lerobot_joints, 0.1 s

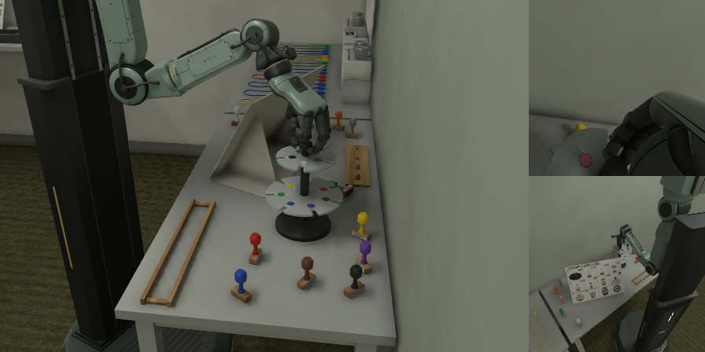R joints -18 -3 121 -17 -86 25, 522 101 228, -1 0 -100, 98 -18 -1, 34, tips 19 30 149, 31 83 150, 8 83 150, -13 49 79. Torso joints 825. Base. Camera 1007 -879 728, -46 75 -47, 86 52 0
{"j1.pos": -18.2, "j2.pos": -2.8, "j3.pos": 121.0, "j4.pos": -16.8, "j5.pos": -85.5, "j6.pos": 24.8, "grip.pos": 30, "thumb_x.pos": 19.1, "thumb_y.pos": 29.8, "thumb_z.pos": 148.7, "index_x.pos": 30.9, "index_y.pos": 82.8, "index_z.pos": 150.3, "middle_x.pos": 7.8, "middle_y.pos": 83.0, "middle_z.pos": 149.9, "ring_x.pos": -13.4, "ring_y.pos": 48.5, "ring_z.pos": 79.2, "t1.pos": 824.9, "forward.pos": 0.0, "left.pos": 0.0, "turn_left.pos": 0.0}

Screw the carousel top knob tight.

{"j1.pos": -11.9, "j2.pos": -3.9, "j3.pos": 121.9, "j4.pos": -3.5, "j5.pos": -81.3, "j6.pos": 5.1, "grip.pos": 30, "thumb_x.pos": 19.3, "thumb_y.pos": 29.6, "thumb_z.pos": 148.7, "index_x.pos": 30.9, "index_y.pos": 82.8, "index_z.pos": 150.3, "middle_x.pos": 7.8, "middle_y.pos": 83.0, "middle_z.pos": 149.9, "ring_x.pos": -13.4, "ring_y.pos": 48.5, "ring_z.pos": 78.7, "t1.pos": 824.9, "forward.pos": 0.1, "left.pos": 0.0, "turn_left.pos": 0.0}
